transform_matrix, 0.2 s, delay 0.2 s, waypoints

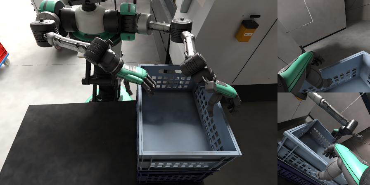R 534 276 1084, 14 20 -97, -4 98 20, 60, tips 15 9 125, 21 84 126, 4 84 125, -13 85 122, -28 87 109. L 613 572 1074, 31 19 -93, 7 -98 -17, 60, tips 15 -9 124, 21 -84 125, 4 -84 125, -12 -85 122, -28 -90 109. Camera 934 262 1553, -64 1 -77, -2 100 3
right matrix: -0.990 -0.036 0.138 0.534 -0.008 0.980 0.201 0.276 -0.142 0.198 -0.970 1.084; gripper: 0.060; thumb: 0.015 0.009 0.125; index: 0.021 0.084 0.126; middle: 0.004 0.084 0.125; ring: -0.013 0.085 0.122; little: -0.028 0.087 0.109
left matrix: 0.950 0.066 0.306 0.613 0.008 -0.982 0.187 0.572 0.313 -0.175 -0.934 1.074; gripper: 0.060; thumb: 0.015 -0.009 0.124; index: 0.021 -0.084 0.125; middle: 0.004 -0.084 0.125; ring: -0.012 -0.085 0.122; little: -0.028 -0.090 0.109

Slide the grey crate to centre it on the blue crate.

right matrix: -0.972 -0.060 0.228 0.524 0.009 0.957 0.290 0.266 -0.236 0.284 -0.929 1.154; index: 0.021 0.083 0.126; middle: 0.003 0.084 0.125; ring: -0.012 0.085 0.122
left matrix: 0.950 0.075 0.303 0.603 0.016 -0.981 0.191 0.562 0.311 -0.176 -0.934 1.144; thumb: 0.015 -0.008 0.124; index: 0.021 -0.085 0.125; little: -0.027 -0.089 0.109
